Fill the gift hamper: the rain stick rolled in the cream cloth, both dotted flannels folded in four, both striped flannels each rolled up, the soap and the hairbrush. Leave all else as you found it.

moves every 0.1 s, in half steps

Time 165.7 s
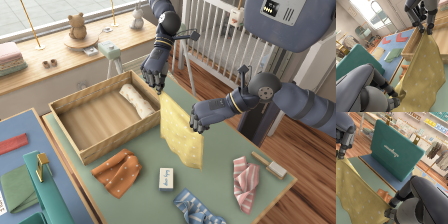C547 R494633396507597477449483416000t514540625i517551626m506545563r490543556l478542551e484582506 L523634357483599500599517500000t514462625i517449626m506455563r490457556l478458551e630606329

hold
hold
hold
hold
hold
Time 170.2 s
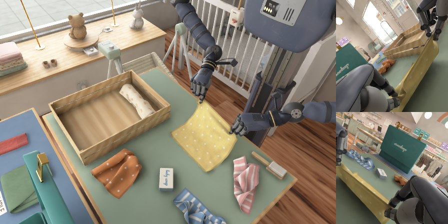C547 R539676431493589456449458425000t514540625i517551626m506545563r490543556l478542551e513608531 L566678390458591499591542500000t514462625i517449626m506455563r490457556l478458551e683620372

R500500500
hold
L498498498
R495500495502500498500e489498492 L495500495500500498500
R489502490507498497500 L491502492501500494500
R482502485511498494500 L486504490500500488500
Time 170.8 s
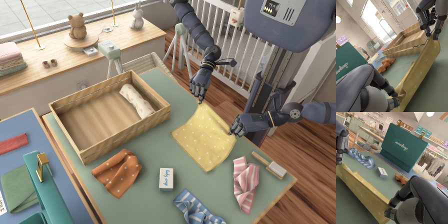C547 R537676430495591458449462423000t514540625i517551626m506545563r490543556l478542551e512607529 L565679389461592500592539500000t514462625i517449626m506455563r490457556l478458551e681621370

R479502480513498492500 L480504485501500484500
R475504478518496491500 L479506482499500480500e450500437
R474504475520496487500 L477506480500500476500e441500438
R472504473521496485500 L475506480500500474500
R472504473523496485500 L475508480501500472500
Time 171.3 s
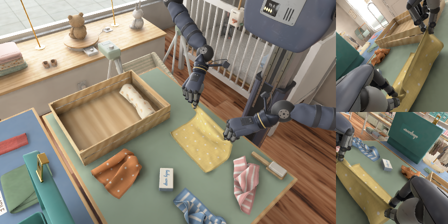C547 R531678424506596474448481417000t514540625i517551626m506545563r490543556l478542551e505606523 L560680384481598500598519500000t514462625i517449626m506455563r490457556l478458551e668621356

R472504475525496486500 L475508482501500472500
R472506475525494486500 L475506482501500472500
R472508475523496485500 L475506480505500472500
R472510475521498483500 L477508480508500475500
R473512477517498481500 L477512480509500479500
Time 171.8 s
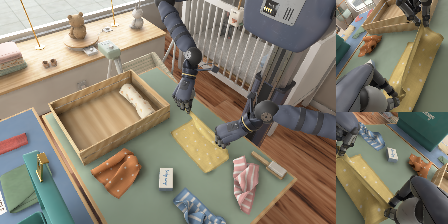C547 R525679418518598493450503413000t514540625i517551626m506545563r490543556l478542551e496603512 L555682379503600503600497501000t514462625i517449626m506455563r490457556l478458551e652622348

R475514478515500480500 L477514480511500482500
R475516480513500482500 L479516480513500482500
R475520480513500482500 L479516482513500482500
R475522482513500482500e477486456 L481518483513500482500
R475522482513500482500 L481520483513500484500
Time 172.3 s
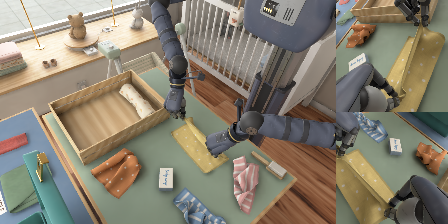C547 R518685413536593507453524415000t514540625i517551626m506545563r490543556l478542551e490600501 L549687374521596516598479499000t514462625i517449626m506455563r490457556l478458551e640622344

R477522480513500484500 L481520483513500484500
R479524480513500484500 L483520483511500484500
R481526483512500486500 L485520483510500486500
R480526485510500486500 L486522486510500486500
R482528485510500486500 L486522486510500486500
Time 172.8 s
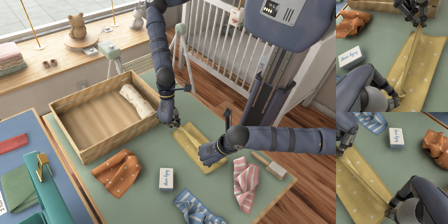C547 R513691408548586517458540418000t514540625i517551626m506545563r490543556l478542551e488599489 L545693371535590526594465496000t514462625i517449626m506455563r490457556l478458551e629622344

R482528485510502486500 L486522488510500486500
R484528487510500487500 L488520488508500487500
R486524490508500489500 L489518490508500491500
R491518492505500493500 L493514493505500493500
R495512495503500494500 L497512495505500495500
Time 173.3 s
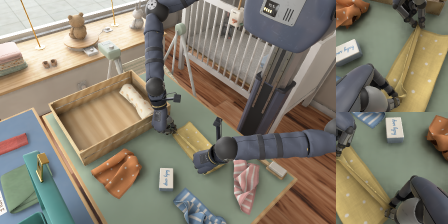C547 R510697405557579523462549422000t514540625i517551626m506545563r490543556l478542551e489602480 L543697368543584532590457493000t514462625i517449626m506455563r490457556l478458551e620622345

R498508498
hold
hold
hold
R498500502 L496502499
R496500499 L492502497
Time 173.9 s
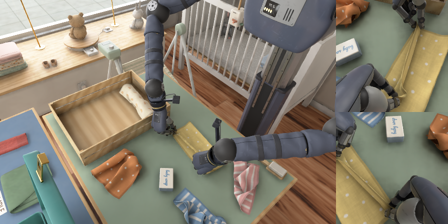C547 R510698405557579523463550422000t514540625i517551626m506545563r490543556l478542551e490603480 L543698368543584533590457492000t514462625i517449626m506455563r490457556l478458551e619622346

R496502499 L491500494
R496502499 L491500494
L492502497
R498500500 L492502497
hold
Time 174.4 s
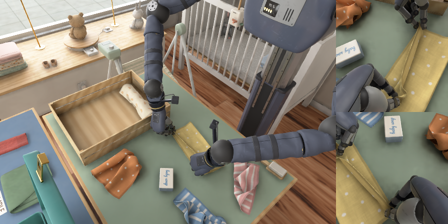C547 R509698405557579523463550422000t514540625i517551626m506545563r490543556l478542551e490603479 L540698367543584533590457492000t514462625i517449626m506455563r490457556l478458551e616622347

hold
R500500500
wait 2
Rt502513495i502489496m500499502r500499502l500499501 Lt502487495i502511495m500500502r500501502l500501501
Rt501499498i500503499m500499506r500499503l501497503 Lt501500498i500496499m500501507r500502505l501502505
Rt501489499i499514500m500498508r500498508l501498507 Lt501510499i499486500m500500508r500504507l500501506
Rt501487499i498515499m500499508r500498507 Lt501512500i499485500m500500505r500502507l501501507
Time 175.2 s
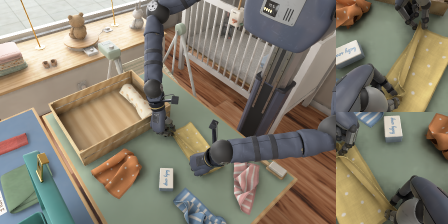C547 R508699405557579523463550422000t514538624i517553625m506544567r490542559l478540553e490603479 L540698367543584533590457492000t514462624i517446625m506456568r490458559l479460554e616622347

Ri498513500m500500505 Li498488500m500499503
Rt500495500i499505500r500500502l500500502 Li499496500m500500502r500499503
Rm500500502r500500502 Lt500501500i499497500r500500502
Ri500503501 Lm500500501r500500501
Rt500501500 Li499497501m500501501
hold
Ri499503501 Lm500501501
hold
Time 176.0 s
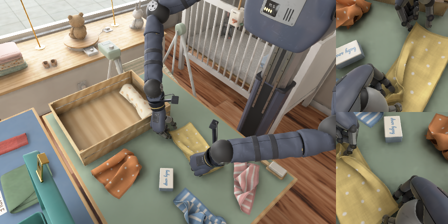C547 R508698405557579523462550422012t515527624i515565625m507543574r490540566l478539559e490603479 L540698367543584533590457492012t515473624i515435625m507457574r490460566l479460559e616622347

Ri499504501
R500502500502500500500 Li500496500
hold
Li499496501
Ri499505501
R496502497 L496500497
R491502494e499496492 L493500495
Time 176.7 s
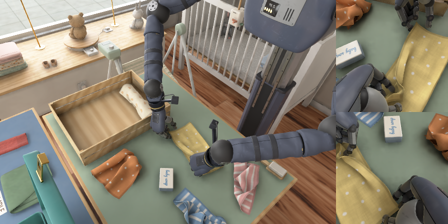C547 R508698405557579523462550422012t515527624i515565625m507543574r490540566l478539559e490603479 L540698367543584533590457492013t515473624i515434626m507457574r490460566l479460559e616622347

R487498492e498494489 L487496492
R484494489 L484492489
R486488490i499505500 L484488487
R489482494i499503500 L486484488i500501500
R494476501497500504500i500498499 L493478491498500502500
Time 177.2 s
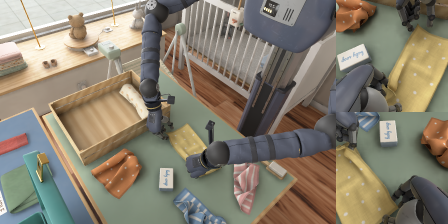C547 R505695403557579523462550422014t515527624i514570626m507543575r490540566l478539559e489601477 L536695364543584533590457492014t515473624i515432626m507457574r490460566l479460559e613621346

R501470506495500507500 L497474493495500503500i501502499e509488483
R506462513490500514500i501497500 L501470492492500509500e522488479
R511454518484500522500 L503466492490500514500
R516448523482500525500 L507466493487500520500
R522446526479500527500 L509464493484500522500
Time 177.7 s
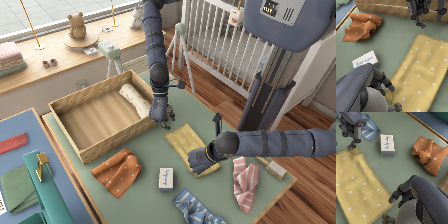C547 R506684407542590513455533417013t515527624i515567626m507543575r490540566l478539559e485594489 L536687361533591524594467496013t515473624i516433625m507457574r490460566l479460559e620618341

R518454523480500523500 L509470495487500518500
R515466519485500518500 L507478497490500513500
R509480510492500511500 L503488496495500507500
L500496498
hold
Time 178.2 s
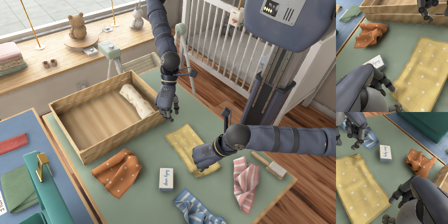C547 R509678410531595504452519414013t515527624i515567626m507543575r490540566l478539559e487593500 L537683361525595518597475498013t515473624i516433625m507457574r490460566l479460559e627617339

R500502498500500500500
R500500500
hold
Rt500496500i500503499 Lt500498500i500502500
R502500498497496504500t500488500i500511499 L497502504499500504500t500491500i500509500
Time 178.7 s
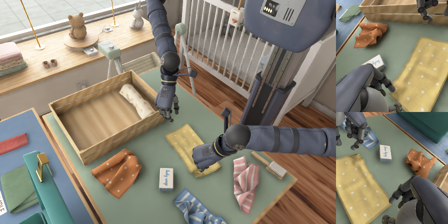C547 R509678409531595504452519414015t515525624i516568625m507543575r490540566l478539559e487593499 L537683361525595518597475498011t515472624i516435625m507457574r490460566l479460559e627617339

R504500499497492508500 L497506506499502508500t500496499i500503499
R507502497496486512500i499508500e499498496 L496510510498504514500t500499500i500501500
R509502497493480515500 L494512513497504518500t500497500i500503500
R511500494493476519500 L493516515497506520500t500498501i500502501
R511502494493474519500 L493518515497506520500t500497500i500504500
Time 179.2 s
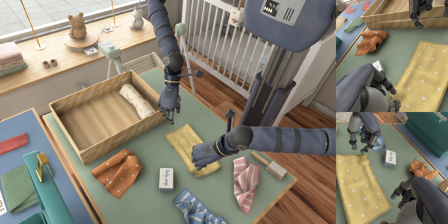C547 R510678408518598503465509407030t515516624i515578625m507543575r490540566l478539559e487594499 L535687363512598515599489494003t515466624i516440625m507457574r490460566l479460559e630619341

R511502494491472517500 L495518515497504518500t500497499i500503499
R511504494493472515500 L496518512500504514500t501490497i502510497m500500498r500500498l500500498
R511504494494472513500 L497520508498504512500t500499500i500501500m499500500r500499500l500501500
R511502492494470511500 L497520506499502508500t500496499i501504499m500500499r500500499l500500499
R512502490497468508500 L497522504t500491497i501509497m500500497r500500497l500500498
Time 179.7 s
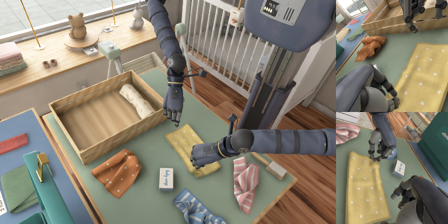C547 R513679406505600499491500400030t515516624i515579625m507543575r490540566l478539559e487594498 L534692366502599514600499491000t516460623i517447624m506457573r490460565l479461558e633622344

R512504488499466506500 L498522500t500502501i500499501m500500501r500500501l500500501
R512504486499464506500 L498524498t500502501i500499501m499500500r499500500l501500500
R512504486499464506500e480466452 L498524498t500504502i499495502m500500502r500500502l500500502
R512504488499468504500e482466448 L496518497i499496501m500500502r500500501l500500501
R512504490502472502500e486468451 L496512497
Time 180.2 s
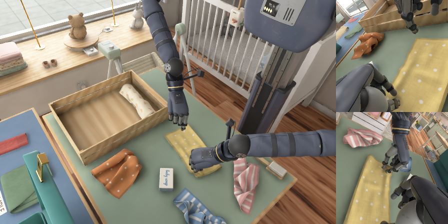C547 R516680403501600499520499402030t515516624i515579625m507543575r490540566l478539559e482587487 L533697366502599514600499491000t515463624i516444626m506457574r490460565l478461559e631623346

R512504490502476500500 L497506493m500500501
R510502491500482500500 L497504493
R507502493500486500500 L496502487
R507502493500486500500 L498502486
R505502493500486500500 L499500484
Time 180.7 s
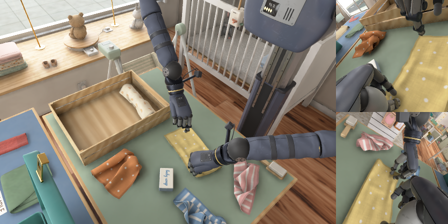C547 R518681401500600500538500407030t515516624i515579625m507543575r490540566l478539559e481581477 L532698363502599514600499492000t515464625i516443626m506457575r490460566l478461560e630623345

R505504493500490500500 L499502482
R505504493500492500500 L497502481
R505502495500492500500 L498502486
R505502495500492500500 L498500488
R507504495500492500500 L498500486
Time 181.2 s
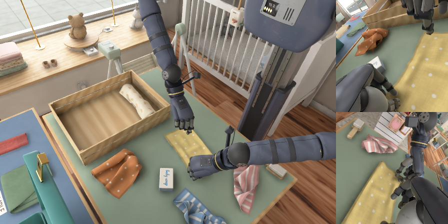C547 R519682399500600500545500411030t515516624i515579625m507543575r490540566l478539559e481578469 L532699358502599514600499492000t515464625i516443626m506457575r490460566l478461560e629622344

R505502495500494500500 L496500485
R505502495500496500500 L496502485
R503502496500496500500 L498502488
R503504496500496500500 L498500489
R503502496 L499500492
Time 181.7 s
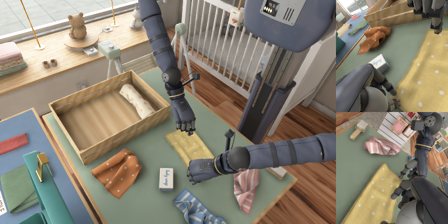C547 R520683398500600500548500413030t515516624i515579625m507543575r490540566l478539559e481576465 L531699355502599514600499492000t515464625i516443626m506457575r490460566l478461560e627621343

L499500494
R502500500
L500500498
hold
hold
R503500496 L498498498
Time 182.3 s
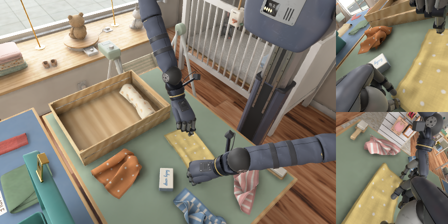C547 R521683398500600500548500413030t515516624i515579625m507543575r490540566l478539559e481576465 L531699354502599514600499492000t515464625i516443626m506457575r490460566l478461560e627621343

R505502493 L498494498
R510502489 L499488496
R512502486 L499482494
R513504484 L501476492
R513506482 L506472491
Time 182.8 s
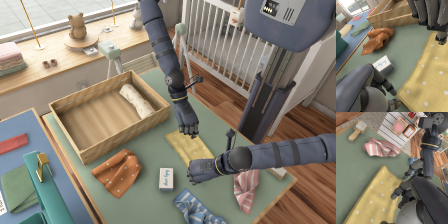C547 R523684394500600500549500413030t515516624i515579625m507543575r490540566l478539559e482578462 L531695353502599514600499492000t515464625i516443626m506457575r490460566l478461560e628619341

R513508482 L510470489
R515508480 L514466486500498502500
R515510482 L521460485498496502500
R513512484 L529456483496496499500
R515514482 L534452481496494499500e541472474
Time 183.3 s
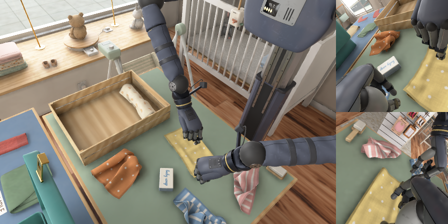C547 R527687389500600500549500413030t515516624i515579625m507543575r490540566l478539559e484582458 L536685348501599512600500494000t515464625i516443626m506457575r490460566l478461560e635616337

R513514482 L538450478498494500500
R511514484 L540452478498494500500
R510512486 L538454480498494500500
R508510489 L533462485496496499500
R505508493 L524472490498496500500
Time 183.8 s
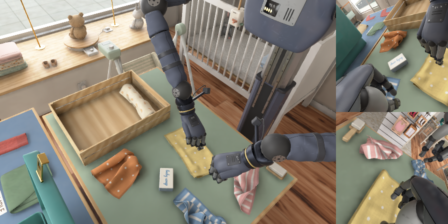C547 R530690386500600500549500413030t515516624i515579625m507543575r490540566l478539559e487586454 L546673343500600509600500499000t515464625i516443626m506457575r490460566l478461560e647608332

L513486494
R500502500
L500500500
hold
R500500500
R500504500
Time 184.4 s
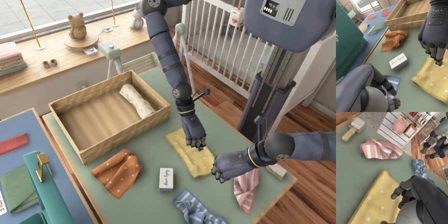C547 R530691385500600500548500413030t515516624i515579625m507543575r490540566l478539559e488587454 L547672343500600509600500500000t515464625i516443626m506457575r490460566l478461560e649607332

R500510500
R500518502
R500522502
R500522500
R500522500
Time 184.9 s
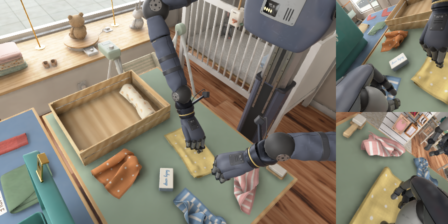C547 R530695385500600500549500413030t515516624i515579625m507543575r490540566l478539559e489590453 L547672343500600509600500500000t515464625i516443626m506457575r490460566l478461560e649607332

R498518500
R498514500
hold
hold
hold
R500502500
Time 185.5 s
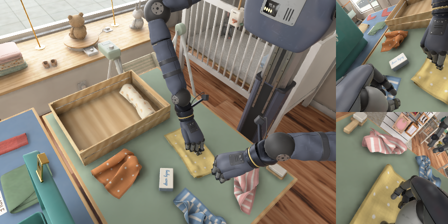C547 R530698385500600500549500413030t515516624i515579625m507543575r490540566l478539559e490591452 L547672343500600509600500500000t515464625i516443626m506457575r490460566l478461560e649607332

R500506500
R500508500
R500508500
R500508500
R502508500
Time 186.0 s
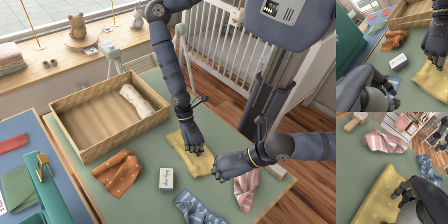C547 R530700385500600500549500413030t515515624i515579625m507543575r490540566l478539559e491593452 L547672343500600509600500500000t515464625i516443626m506457575r490460566l478461560e649607332

R500510502
R500510502
Rt500501501
Ri501500501
Rt501501501
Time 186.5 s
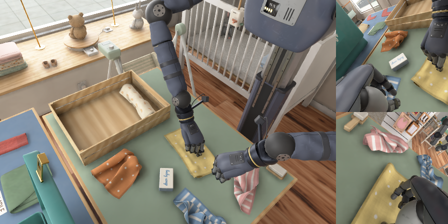C547 R530700385500600500548500413031t515514624i515578625m507543575r490540566l478539559e491593451 L547672343500600509600500500000t515464625i516443626m506457575r490460566l478461560e649607332

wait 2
Rt500505500i500495500
R499508504i500494500
Ri500494500
Rt501506500i500493500
Ri500493500
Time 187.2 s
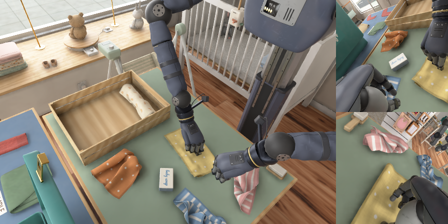C547 R530700385500600500549500413028t514515625i515574626m507543575r490540566l478539559e491593451 L547672343500600509600500500000t515464625i516443626m506457575r490460566l478461560e649607332

Ri500493500
Rt500506499i500492499
R498510502t501506499i501492499
Rt501506500i501493500
Ri501495500
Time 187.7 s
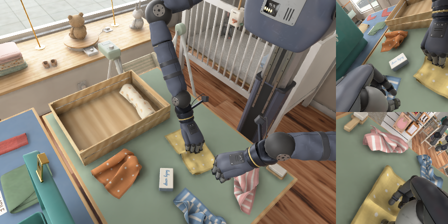C547 R530700385500600500549500413018t515519624i515563626m507543575r490540566l478539559e491592451 L547672343500600509600500500000t515464625i516443626m506457575r490460566l478461560e649607332

Rt500505500i500494500
Rt500507500i500493500
hold
Rt500508499i501493499
Rt500508500i501492499
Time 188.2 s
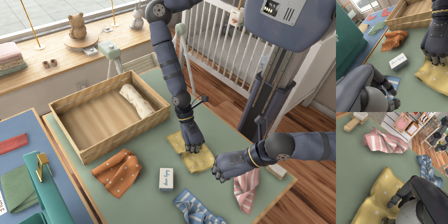C547 R530700385500600500549500413011t515524625i516555626m507543575r490540566l478539559e491592451 L547672343500600509600500500000t515464625i516443626m506457575r490460566l478461560e649607332

hold
Rt501502500i501495499
hold
R500508500t501507499i500500499
Rt501512498i501496499m500500498r500500499l501500499
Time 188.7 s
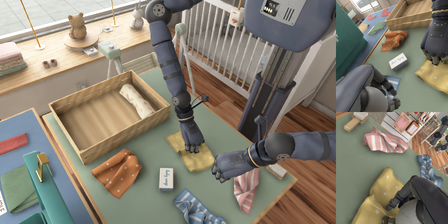C547 R530700385499600500548501413005t514526625i517548625m507543575r490540566l478539559e491592451 L547672343500600509600500500000t515464625i516443626m506457575r490460566l478461560e649607332

Rt501518496i501491496m500500497r500500497l501500497
Rt502517496i502491496m500500497
Rt502516496m500500497r500500497l501500497
Rm500500497r500500497l501501498
Ri500490496m500500497l501501498
